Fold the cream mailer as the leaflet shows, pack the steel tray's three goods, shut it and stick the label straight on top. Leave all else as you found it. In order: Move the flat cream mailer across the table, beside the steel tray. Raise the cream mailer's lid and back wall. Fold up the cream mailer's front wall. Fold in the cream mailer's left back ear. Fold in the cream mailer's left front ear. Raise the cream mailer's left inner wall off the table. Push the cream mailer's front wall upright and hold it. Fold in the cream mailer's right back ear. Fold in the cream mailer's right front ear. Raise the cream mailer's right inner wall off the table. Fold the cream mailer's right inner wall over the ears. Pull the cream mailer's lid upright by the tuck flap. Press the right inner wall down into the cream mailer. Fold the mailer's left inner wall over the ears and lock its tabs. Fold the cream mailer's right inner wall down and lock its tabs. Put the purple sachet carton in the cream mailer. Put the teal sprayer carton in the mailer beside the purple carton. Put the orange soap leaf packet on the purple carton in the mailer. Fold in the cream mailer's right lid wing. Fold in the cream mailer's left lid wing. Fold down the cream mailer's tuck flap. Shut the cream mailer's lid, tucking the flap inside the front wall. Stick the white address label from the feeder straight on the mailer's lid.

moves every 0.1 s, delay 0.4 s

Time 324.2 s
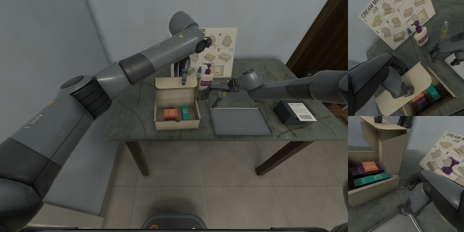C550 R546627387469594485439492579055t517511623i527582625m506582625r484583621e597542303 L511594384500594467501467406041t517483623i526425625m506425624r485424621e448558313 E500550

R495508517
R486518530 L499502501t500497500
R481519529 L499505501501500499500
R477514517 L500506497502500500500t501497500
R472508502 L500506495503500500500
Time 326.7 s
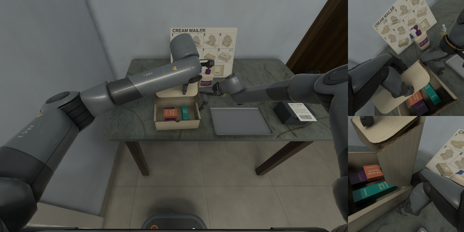C550 R530633387469594484438493578056t517511623i527583625m506582625r484583621e590546307 L512599376500600490500490400041t517482624i526425625m506425624r485424621e435568310 E500550

L501517490t500517499i501484499m500489500
L501518489501500500500t500511499i501490499m500493500
R500499500i500501500 L501517490504500500500i500499500r500498500
L501516492505500500500t500498501i500505501e492507496
L500516494505500500500t501487502i499510502m500504500r500501500
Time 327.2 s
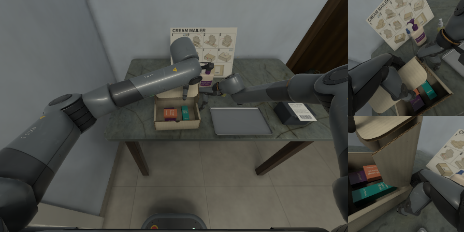C550 R530634387469594484438493578055t517511623i527582625m506582625r484583621e590546307 L512603373500599483501483401073t517498623i528408624m506410624r484412621e435569309 E500550

L500517495505500500500t501476502i499514502m500508500r500502500
L500518495504500500500t501469500i499519501m500511500r500505500
L500515496505500500500t501478499i499517500m500510500
L500516495504500501500t500491499i499513500m500507500
L500517495504500501500t499501500i499509500m500504500r500502500
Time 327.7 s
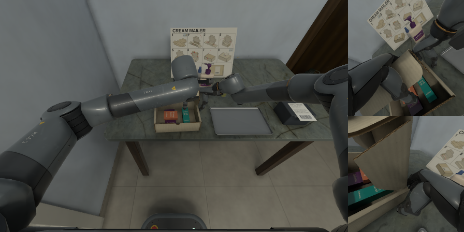C550 R530633387469594484438493578055t517511623i527582625m506582625r484583621e590546307 L513611369500600492501492400078t517500624i528406624m506406624r483408621e432574307 E500550

L500518495504501500500t500504500i499507500m500502500
L502517496502501500500t500505500i500505500m500501500
L503514498499500501500t500504500i500503500m500500501
L503512498499500501500t500504500i500503500
L502511497501500500500t501503500i500503500
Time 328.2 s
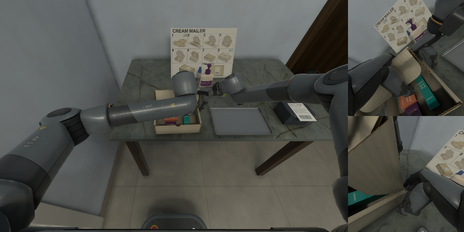C550 R530633387469594484438493578055t517511623i527582625m506582625r484583621e590546307 L513615369500600506501506400055t517484624i527412625m506413624r484413621e429578306 E500550

L502511496502500500500t501502500i500503501m500501500
L501511495502501501500t501501500i500503501
L501510495502501500500m500501500
L501509496501500500500t501500500
L501508496r500501500
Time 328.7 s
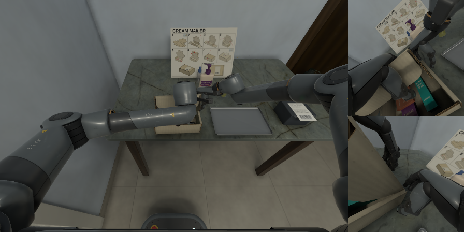C550 R530633387469594484438493578055t517511623i527582625m506582625r484583621e590546307 L514619368501599511501511401065t517492624i527411624m506411625r484413621e429580304 E500550

Lr500501500
Lr500501500
L501507498
Lt500500501r500501500
Li499505500
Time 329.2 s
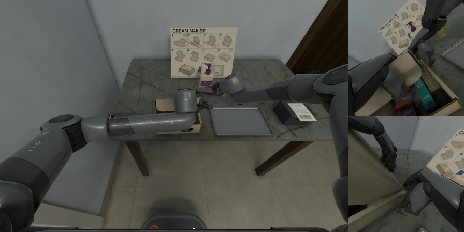C550 R530633387469594484438493578055t517511623i527582625m506582625r484583621e590546307 L514620367500599517501517401070t517495623i528408624m506408625r484411621e428582303 E500550

R502498501500499500500 Lt500499500
R510487500500494503500
R517475498500489506500 Lt500497500i499506501
R516469494500489506500
R511467489500491505500 Lt500498500
R505467484500492504500
R502467482500493503500 Lt500499500
R501468481500494503500
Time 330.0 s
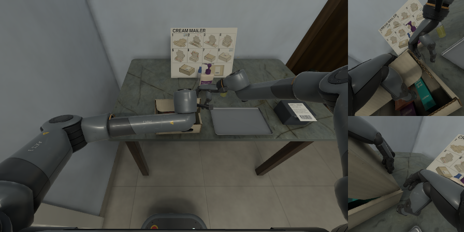C550 R534627386467592481432490573055t517511623i527582625m506582625r484583621e592545306 L514620367500599517501517401071t517495623i528407624m506408624r484411621e428582303 E500550

R501470481499495503500
R499476481499496502500
R496485482500496502500
R494496483
R494505486
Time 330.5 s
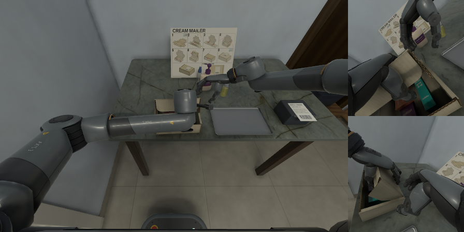C550 R537609377463590478423484562055t517511623i527582625m506582625r484583621e600535300 L514620367500599517501517401071t517495623i528407624m506408624r484411621e428582303 E500550

R497508489
R500507492
R500504495
hold
hold
